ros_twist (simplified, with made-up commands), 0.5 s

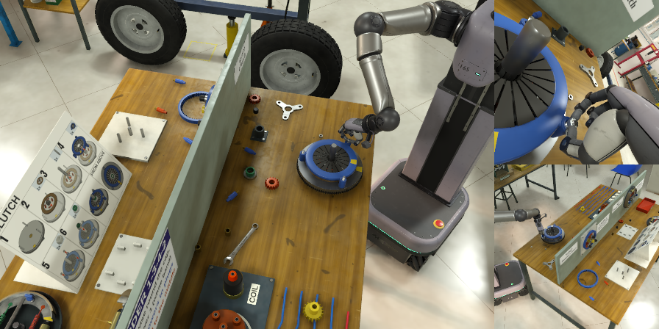R 469 -192 76, -1 -5 -100, -5 -100 5, 3, tips 14 27 90, 17 47 91, 5 37 54, -8 34 49. Base. Camera 1463 282 1244, -46 -43 -78, -69 73 0

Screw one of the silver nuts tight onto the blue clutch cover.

twist: {linear: {x: 0.001, y: 0.006, z: -0.001}, angular: {x: -0.01, y: 0.00, z: -1.92}}
gripper: {position: 0.000}
thumb: {thumb_x: 0.000, thumb_y: 0.000, thumb_z: 0.000}
index: {index_x: 0.000, index_y: 0.000, index_z: 0.000}
middle: {middle_x: 0.000, middle_y: 0.000, middle_z: 0.000}
ring: {ring_x: 0.000, ring_y: 0.002, ring_z: -0.002}
cmd_vel: {linear: {x: 0.000, y: 0.000}, angular: {z: 0.000}}
